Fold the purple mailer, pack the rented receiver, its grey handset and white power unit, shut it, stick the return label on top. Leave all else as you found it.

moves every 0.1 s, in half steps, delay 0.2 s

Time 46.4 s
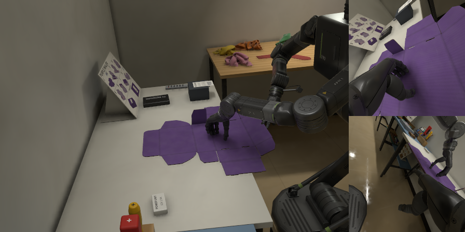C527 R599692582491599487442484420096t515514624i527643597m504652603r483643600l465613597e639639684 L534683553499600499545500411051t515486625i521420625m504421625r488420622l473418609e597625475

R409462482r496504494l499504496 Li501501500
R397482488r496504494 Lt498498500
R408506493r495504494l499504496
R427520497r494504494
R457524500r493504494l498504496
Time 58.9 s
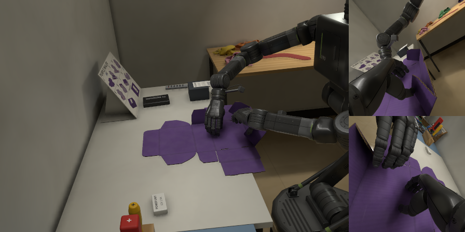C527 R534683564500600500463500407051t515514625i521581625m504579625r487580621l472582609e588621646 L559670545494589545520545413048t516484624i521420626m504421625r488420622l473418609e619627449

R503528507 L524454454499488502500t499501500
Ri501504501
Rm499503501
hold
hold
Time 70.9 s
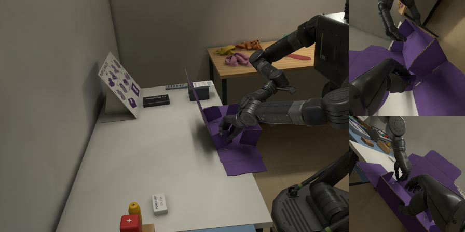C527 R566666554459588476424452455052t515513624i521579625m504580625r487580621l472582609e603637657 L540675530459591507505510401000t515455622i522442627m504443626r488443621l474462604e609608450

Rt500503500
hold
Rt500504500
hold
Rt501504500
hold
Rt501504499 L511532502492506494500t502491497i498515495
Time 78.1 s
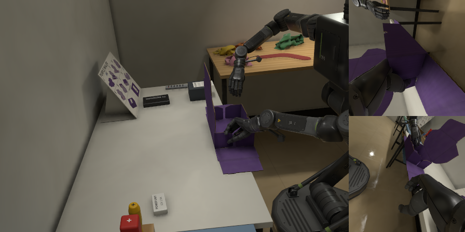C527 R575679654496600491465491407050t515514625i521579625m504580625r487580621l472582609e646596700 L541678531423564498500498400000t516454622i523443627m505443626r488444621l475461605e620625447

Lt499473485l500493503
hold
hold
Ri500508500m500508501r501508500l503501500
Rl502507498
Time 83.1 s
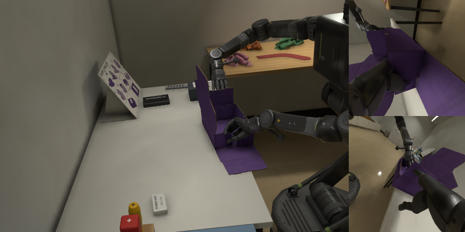C527 R547665619500595469499469405096t515515625i526643597m503649605r483645597l462623585e611602685 L540678531423564498501499400000t515453622i520441627m504443626r488444621l473460604e620625447

R487484477493494503500t495500499i495439528m503409513r505435524l509465523e487516487
R480478462489490505500t499500500m504414504e478522478
R476476457487488505500t496501499i498465505m502472496l503485506e475524473
R476474457487488505500t502499500i499480500m500509504l502490502e476524472
R476474457487488505500t501498500i499487499m500517506e475528469
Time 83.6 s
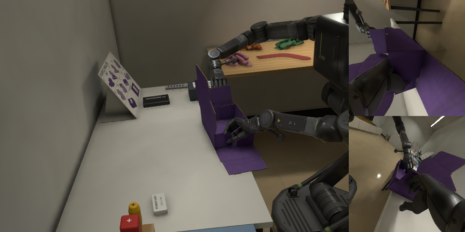C527 R545662614499593464503464407044t513515625i521585625m504562619r487582622l471590607e609605683 L540678531423564498501499400000t515453622i520441627m504443626r488444621l473460604e620624447

R476474457488488507500t503499500i500499500m500514504l501495501e475530466
R476476457488490507500t503500500i500506501m500510502
R481488456486492507500t501500500i500508501
R491512453482494509500m500505501e488544471
R498532453483496510500m500503500e499556473
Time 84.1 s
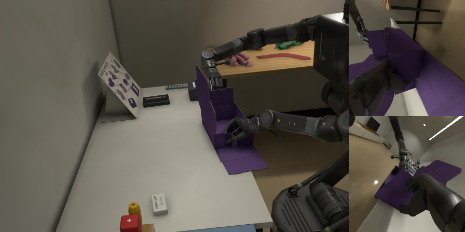C527 R538656603498589454514455412049t515514625i521576625m504580626r488580622l472582609e602611675 L540678531423564498501499400000t515453622i520441627m504443626r488444621l473460604e620625447

R501538455486498510500m500502500e503558473
R500538457492500512500m500501500e500544476
R497538457499500512500m500497500
R496532463508502513500i500502500m500496500
R499524473522506515500
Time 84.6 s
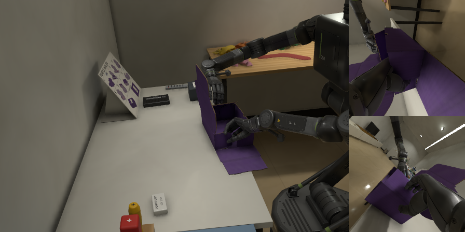C527 R537663592493582444521446418052t515514625i521578625m504584626r488580622l472582609e601622668 L540678531423564498501499400000t515453622i520441627m504443626r488444621l473460604e620625447

R500516483529510517500
R501510488535510519500
R499510490535512519500t500501500
R498512489537512517500 Lt499477487m501516491r500502500l491492504
R497512491537514517500t500501499
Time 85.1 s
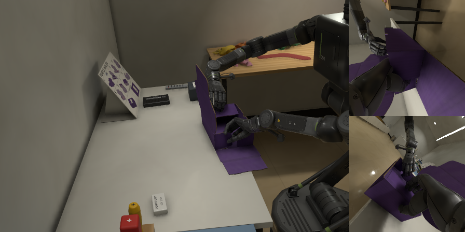C527 R536668587477591465521470407052t515513625i521581625m504580626r488580622l472582609e600619669 L540678531423564498501499400000t515453622i520441627m504443626r488444621l473460604e620625447

R495514489537514517500
R496516492537514517500t500501499i501498500e475454488
R496518492537514517500e472452481 Lr500503499
R494514494529510515500t500502500i501497500e476462482
R498508496516506508500i500497500
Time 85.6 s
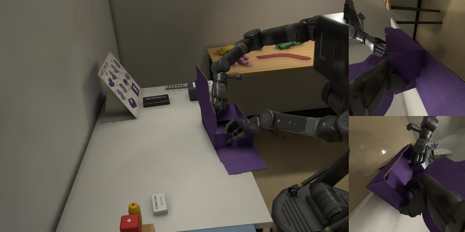C527 R534672586462592497512502401051t515514624i522581625m504580626r488580622l472582609e596608668 L540678530423564498501499400000t515453622i520441627m505443626r488444622l473459604e620625447

hold
Rt500503501
Ri499498500
R499500502t500501500i499499500m500496499r500497500l500497500
R498506503499500504500m500494499r500492500l500495500
R497512508500502507500t500500499r500495500
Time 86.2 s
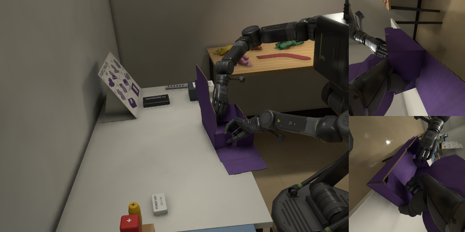C527 R534673586459591505509509401051t515514625i521580625m504580626r488580622l472582609e594606666 L540678531423564499501499400000t515453622i520441627m505443626r487444621l473459604e620625447

R498518511501502510500i500499500m500495500r500495500l500495500
R498518511502502511500t500506500i500497500m500499500
R498518511502500511500t500508500i500496500
R499518509502500511500 Lt499478488r501504499l490491505
R499518509501502510500t500506500i500495500m500497500r500498500l500498500
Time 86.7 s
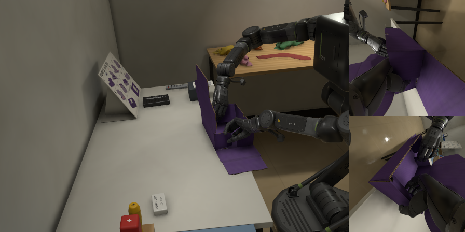C527 R533676587453588506508510401045t515516624i521578625m504574625r488572622l472574609e595608668 L540678530423564499501499400000t515453622i520441627m505443626r487444622l473459604e620625447

R497516508501502510500t500505500m500496500r500497500l500497500
R498510506i500495500r500497500l500496500
R499508504t501503499r500497500
Rm500498499
Ri500497499
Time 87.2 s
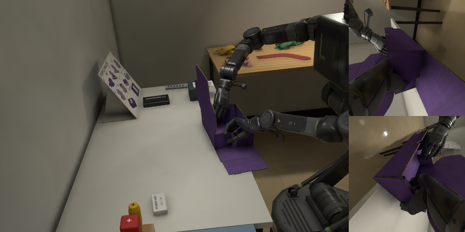C527 R532679589447584506506511401034t515524624i521575625m504571625r488570622l472571609e597609669 L540678530423564499501499400000t515453622i520441627m505443626r488444622l473459604e620625447

hold
R501504503499500502500m500499500
R499504504
R499504504496498502500
R498502506496498502500
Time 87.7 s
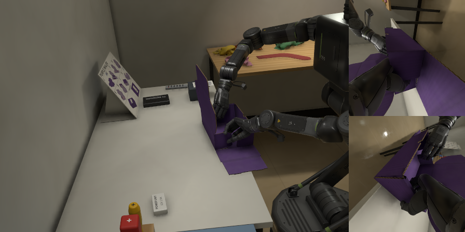C527 R532679589447585506507511401032t515525623i521573625m504570625r488568622l472570609e597609669 L540678530423564499501499400000t515453622i520441627m505443626r488444622l473459604e620625447

R498500506494498501500
R498498506496498499500t500502500i500496500m500497500r500498500l500498500
R499498504496498499500
R501498506496498499500t500503500
R500498507497498501500t500505499i500495499m500496499r500498500l500498500 Lr500505498l489491505
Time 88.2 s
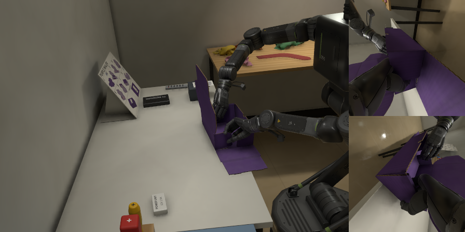C527 R532679590447585502509508401030t516526623i521572625m504570625r488567622l472569609e598610670 L540678530423564499501499400000t515453622i520441627m505443626r488444622l473459604e621625447

R498496506t500506499i500494499m500496499
Rt500506499i500493499m500495499l500498500
Rt500506499i500493499r500499500
R502498501t500508499i500492499m500495499r500498500l501498500 L502498501500500500500
Rt500510498i500492499m500494499
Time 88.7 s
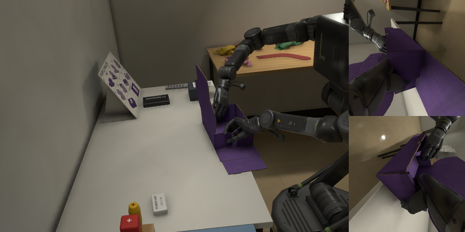C527 R532679590447585500510506401025t516530623i521571625m504568625r488565622l472567609e598610671 L540678531423564499501499400000t515453622i520441627m505443626r487444622l473459604e620625447

Rt501511497i500491498r500498500l500498500
Rt501514496i499490498m500494499r500498500l500498500
Rt501515495m500493498 Lt499479489i499526489
Rt501516495i499489497r500497499
R499498502t501518495i500489497m500492498r500497499l500499500
R498498503t501519494i500488497 Li498524490r501506497
Rt502520493
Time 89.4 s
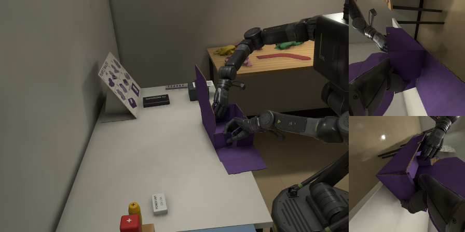C527 R532679590447585500510506401022t516530623i521568625m504566625r487563622l473563609e599610671 L540677531423564500502502400000t515453622i522441627m505443626r487444622l473458605e621625447

Rt502521493i500487497m501492497
Rt502522492 Li499526489
Rt502523492i499486496r500497499
R499500502500500500500t502524491m500491497
Rt502526490i499485495m500490496l500499500
